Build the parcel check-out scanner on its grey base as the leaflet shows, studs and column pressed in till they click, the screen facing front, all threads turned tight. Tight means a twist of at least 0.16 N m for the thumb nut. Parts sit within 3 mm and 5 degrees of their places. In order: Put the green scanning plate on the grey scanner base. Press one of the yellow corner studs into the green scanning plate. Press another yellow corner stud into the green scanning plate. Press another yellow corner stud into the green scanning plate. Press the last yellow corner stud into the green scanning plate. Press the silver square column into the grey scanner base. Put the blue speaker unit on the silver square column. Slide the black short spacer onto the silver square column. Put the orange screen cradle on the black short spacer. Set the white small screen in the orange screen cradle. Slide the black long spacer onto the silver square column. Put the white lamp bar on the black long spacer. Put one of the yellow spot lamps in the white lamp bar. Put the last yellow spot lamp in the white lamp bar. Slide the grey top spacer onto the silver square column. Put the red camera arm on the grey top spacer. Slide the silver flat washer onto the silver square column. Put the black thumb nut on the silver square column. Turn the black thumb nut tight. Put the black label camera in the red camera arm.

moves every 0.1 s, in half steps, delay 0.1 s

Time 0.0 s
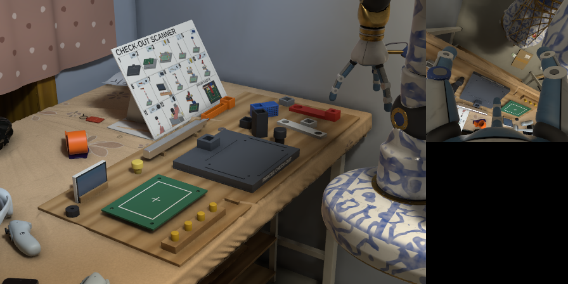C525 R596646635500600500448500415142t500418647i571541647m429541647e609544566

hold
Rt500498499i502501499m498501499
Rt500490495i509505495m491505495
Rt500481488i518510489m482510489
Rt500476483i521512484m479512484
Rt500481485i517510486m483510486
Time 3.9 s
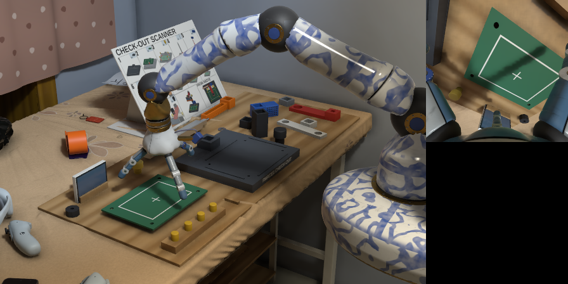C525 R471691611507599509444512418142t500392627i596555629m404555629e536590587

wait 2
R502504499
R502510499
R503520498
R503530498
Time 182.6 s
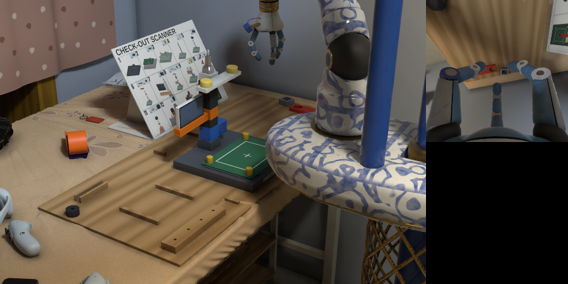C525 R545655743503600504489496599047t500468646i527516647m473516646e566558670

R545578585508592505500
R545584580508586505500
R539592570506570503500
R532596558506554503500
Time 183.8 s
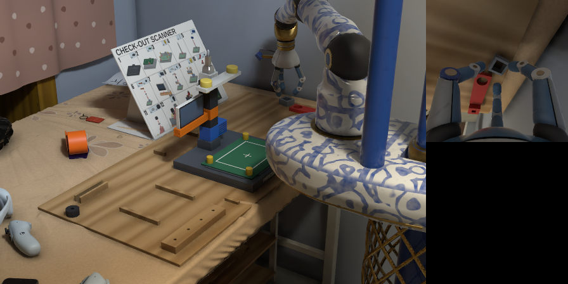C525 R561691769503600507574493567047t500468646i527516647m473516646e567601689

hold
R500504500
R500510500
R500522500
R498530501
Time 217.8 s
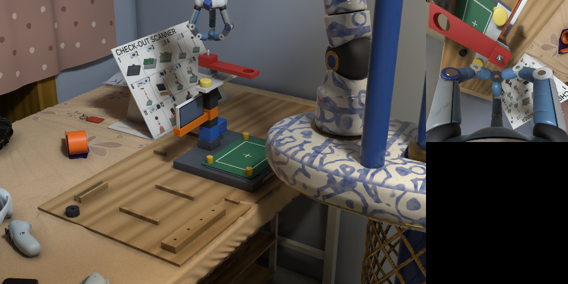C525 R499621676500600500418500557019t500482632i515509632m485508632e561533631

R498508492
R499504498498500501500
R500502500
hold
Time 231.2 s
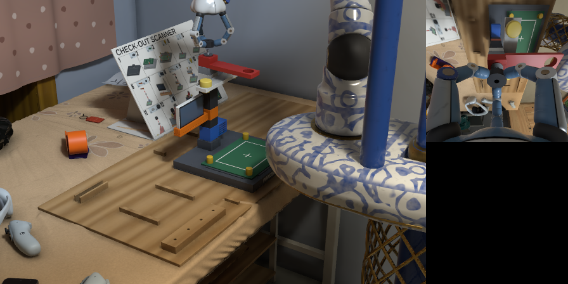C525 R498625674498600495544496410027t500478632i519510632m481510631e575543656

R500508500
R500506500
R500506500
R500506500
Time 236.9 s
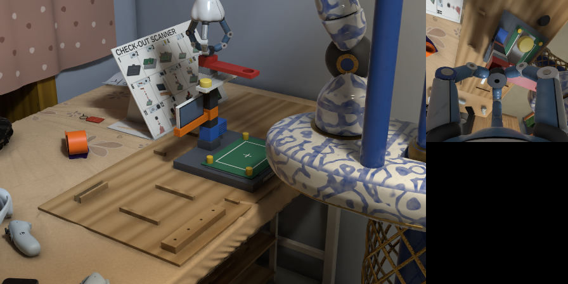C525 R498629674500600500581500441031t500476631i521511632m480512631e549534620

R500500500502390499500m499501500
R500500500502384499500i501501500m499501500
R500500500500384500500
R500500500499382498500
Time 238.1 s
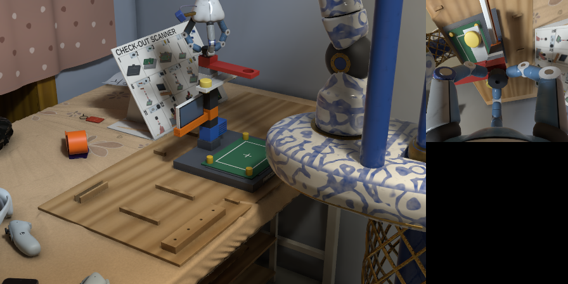C525 R498629673500600500472500596036t500473632i523513632m477513632e554533625

R501498502500382500500
R502500499499384498500
R500500500499384498500
R500500500499384498500
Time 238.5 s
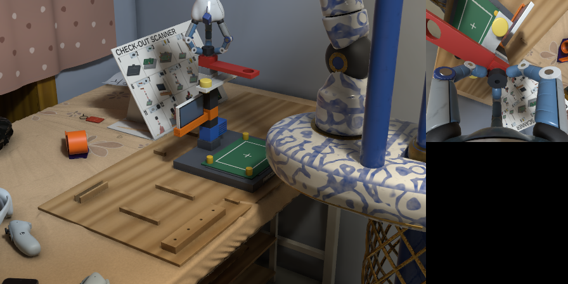C525 R498629673500600500409500541036t500473632i523513632m477513632e555533626

R500500500500382500500
R500500500500382500500
R501500502499382498500
R501500502499384498500
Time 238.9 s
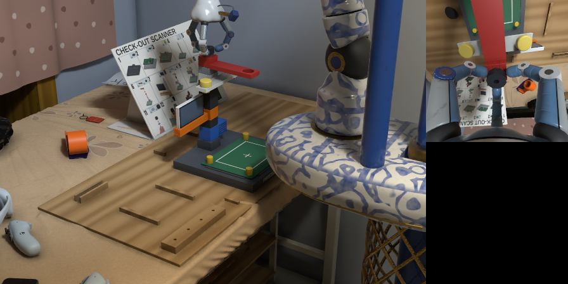C525 R498629673500600500409500459036t500473632i523513632m477513632e557533628

R500500500500382500500
R500498500500382500500
R500498500500382500500
R500500500500384500500
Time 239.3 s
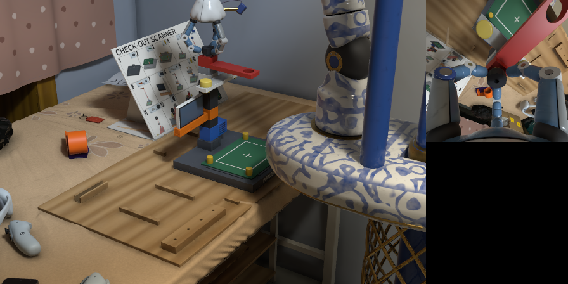C525 R498629674500600500472500404036t500473632i523513632m477513632e558533630

R500500500500384500500
R500500500500384500500t500502500i499500500m501500500
R500500500500400500500t500505500i496498500m504498500
R500500500500424500500
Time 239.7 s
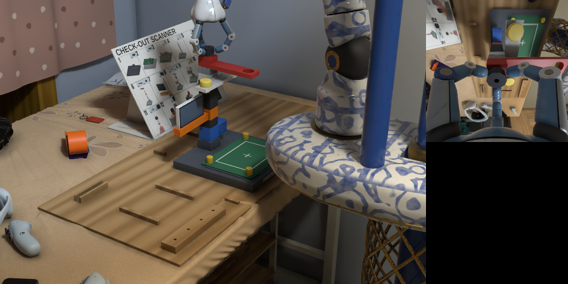C525 R498629674500600500552500415035t500474632i522513632m478513632e560533632

R500500500500454500500t500504500i496498500m504498500
R500500500500480500500t500498500i501500500m502499500
Rt500501499i497497498m503498498
Rt500504497i493495495m507496495
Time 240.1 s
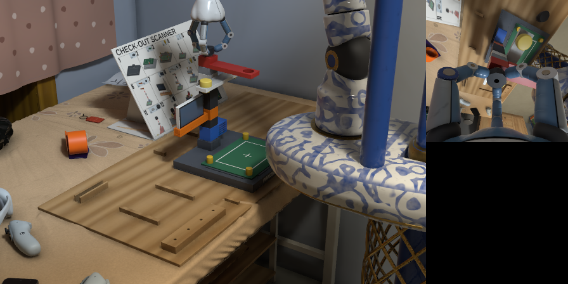C525 R498629674500600500574500433030t500476633i520512633m480511633e560534633

Rt500506497i491494495m508496495
Ri493496496m507497496
R500498500500502500500t500504498
R498498501500518500500
R498498501500540500500
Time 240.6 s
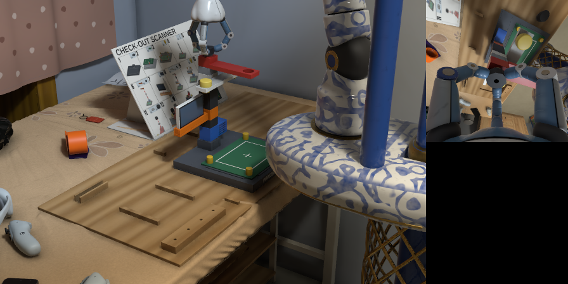C525 R498629674500600500573500432028t500477632i519511632m482511632e560534633

R500498500500568500500m506496497
R500498500500594500500t500505498i493495496m506495496
R500498500500610500500t500506497i491495495m507494495
R500498500500614500500i490494494m508494494
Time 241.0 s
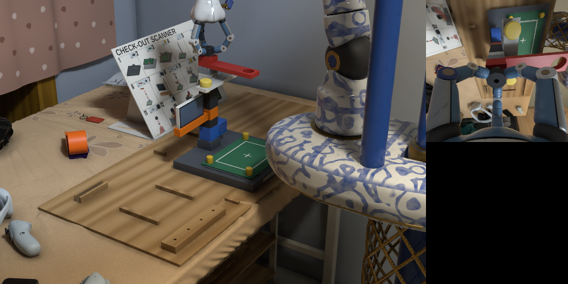C525 R498629673500600500527500404028t500478632i519511632m482511632e559533632

R500498500500614500500m509493494
R500498500500614500500
R500498500500614500500
R500498500500614500500
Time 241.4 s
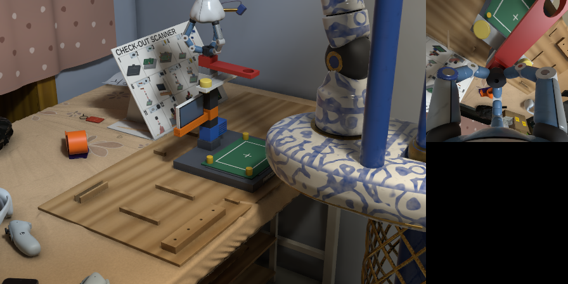C525 R498629673500600500447500415027t500478632i519510632m482511632e558533630

R502498499500614500500
R502498499500614500500
R502498499500614500500
R502500499500616500500
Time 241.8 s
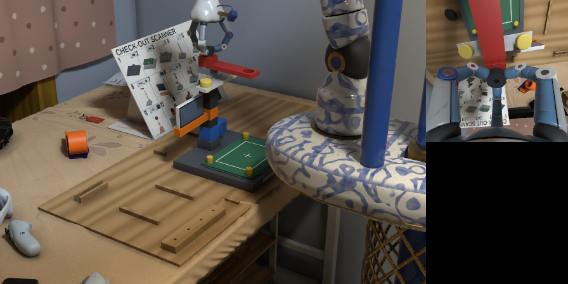C525 R498629673500600500402500482027t500478632i519511632m482511632e556533628

R502500499500614500500
R502498499500612500500
R501500497500614500500
R501500497501614502500
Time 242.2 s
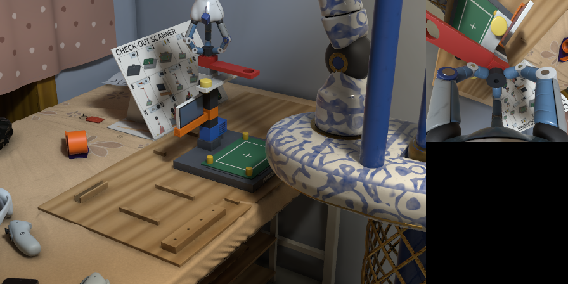C525 R498629674501600500420501560027t500478632i519511632m482511632e554533627

R501500497501614502500
R501500497500614500500
R501500497500614500500
R501500497500614500500m508492494
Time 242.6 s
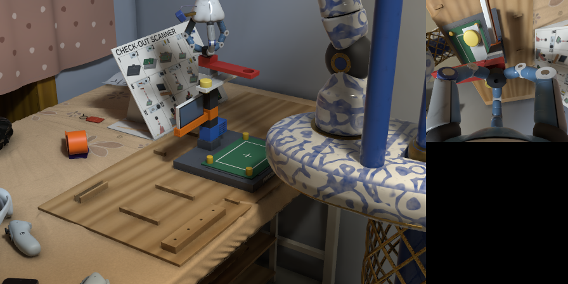C525 R498629674500600500491500600027t500478632i519511632m482511632e553533625

R501500497501614502500
R498500497501614502500
R498500497500614500500
R499500498500614500500
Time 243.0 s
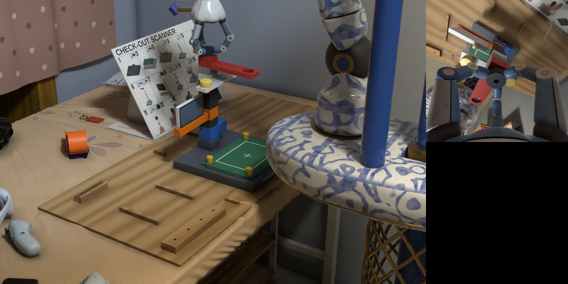C525 R498630674500600500567500574027t500478632i519511632m482511632e552533623

R499500498500614500500
R499500498500612500500
R499500498502614499500
R499500498502614499500
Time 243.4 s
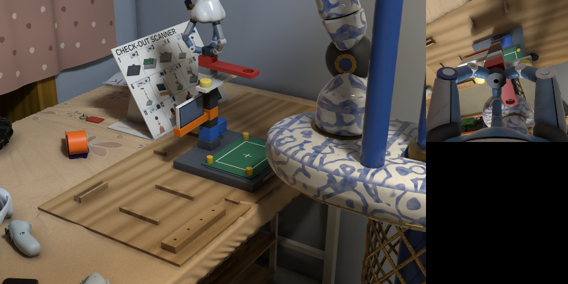C525 R498630674500600499600500501027t500478632i519511632m482511632e550534621

R497500499500598500500
R497500499500574500500
R497500499500544500500
hold
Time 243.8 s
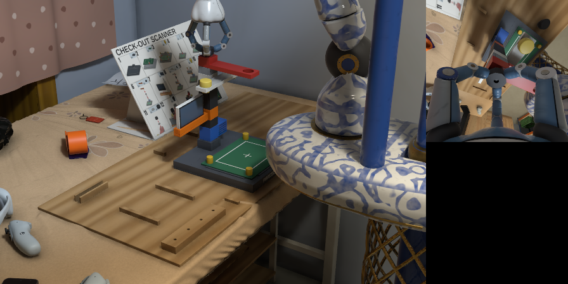C525 R498630674500600499580500441027t500477632i519511632m482511632e548534620

R498500501
R498500501502500499500
hold
hold
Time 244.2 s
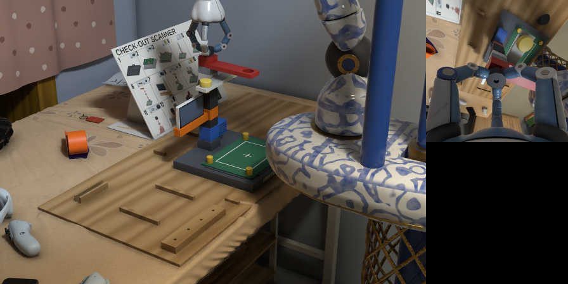C525 R498630674500600500578500437027t500477632i519511632m482511632e548534619

Ri492494496m507493495
R500498500500496500500t500503499i496497498m503497498
R500498500500492500500t500499500i499500500m500500501
R498500501500482500500i501501500m499501500
R497500499500444500500t500498500i501501500m499501500
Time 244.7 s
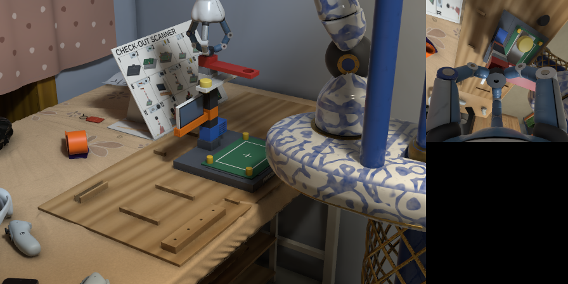C525 R498630674500600500579500439028t500477632i519511632m481511632e548534619

R497500499499406498500t500498499i502500499m498501499
R500500500499388498500t500498499i502500499
R500500500500384500500t500499500
R500498500500384500500m499501500
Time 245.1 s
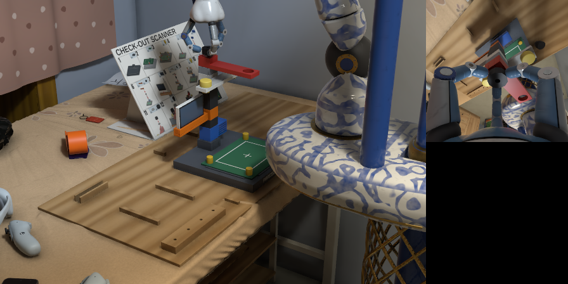C525 R498630673501600500600499492033t500474631i521512632m479512632e549534621

R500500500500382500500
R500500500500382500500
R502500499498382501500
R502498499499384498500
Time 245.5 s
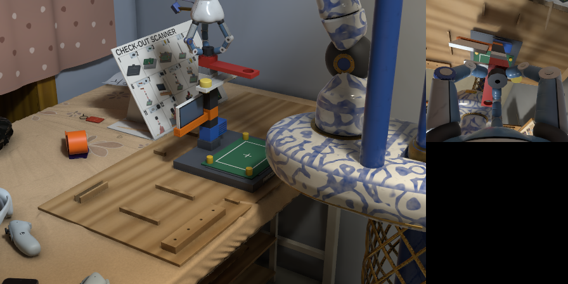C525 R497630673500600500572500570035t500474632i522513632m478512632e551533623

R500500500499384498500i501500501
R500500500500384500500m499501501
R501500502500382500500
R502498499500384500500
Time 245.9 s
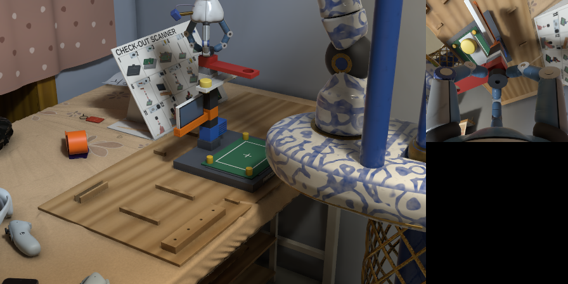C525 R498630673500600500495500600036t500474632i523513632m478513632e553533624

R500500500499382498500
R500500500499384498500t500500501
R501500502499382498500
R500500500500382500500
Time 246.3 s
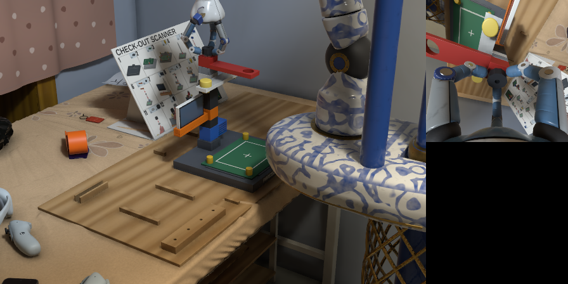C525 R498629673500600500422500562036t500474632i523513633m477513633e554533626

R500500500500384500500
R500498500499384498500
R501498502499382498500
R501500502500384500500
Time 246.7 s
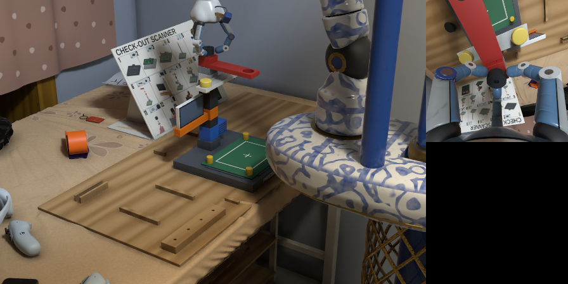C525 R498629673500600500402500482036t500474633i523513633m477513633e556533628

R500500500500384500500
R500500500499382498500
R500500500499384498500
R501500502500384500500
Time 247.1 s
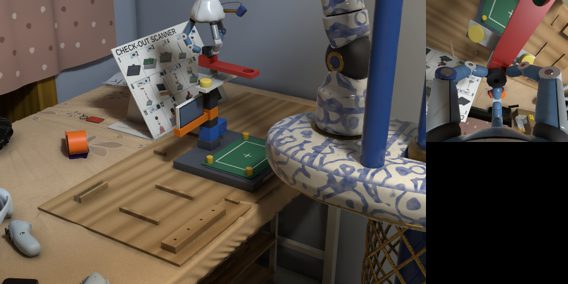C525 R498629673500600500449500414036t500474633i523513633m477513633e557533630

R500498500500384500500
R500500500500384500500
R500500500500388500500t500503500i497499500m503498500
R500500500500406500500t500505500i495498500m505497500
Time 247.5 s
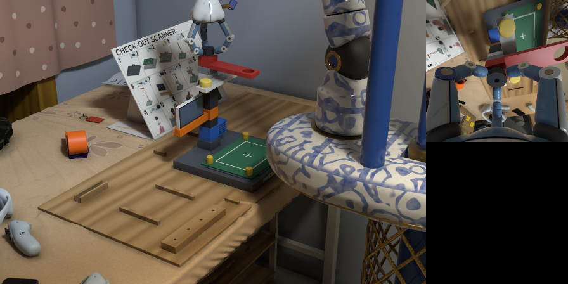C525 R498629674500600500530500405036t500474633i523513633m477513633e559534632

R500500500500432500500
R500500500500464500500t500504500i496497500m502499500
Rt500500499i498498498m503499498
R500500500500498500500t500503497i494495495m508496495
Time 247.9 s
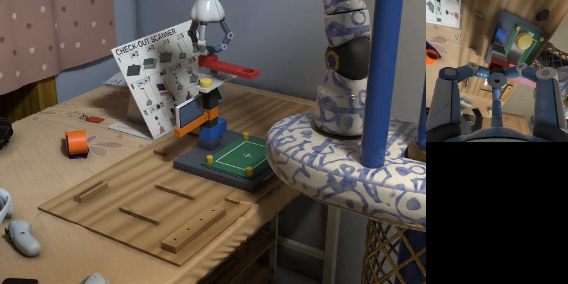C525 R498629674500600501573500432029t500478633i519512633m480511633e560534633

Rt500506495i490493493m512494493
Rt500507495m512494493
Rt500506496m511495494
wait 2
R500498500498524501500
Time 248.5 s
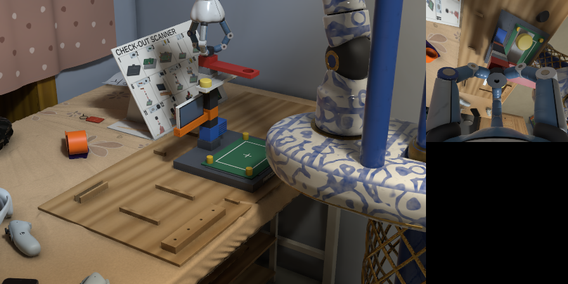C525 R498629674500600501574500433027t500478632i519511632m481510632e560534633

R500498500498550501500
R501498502500580500500
R501498502500602500500
R500498500500610500500
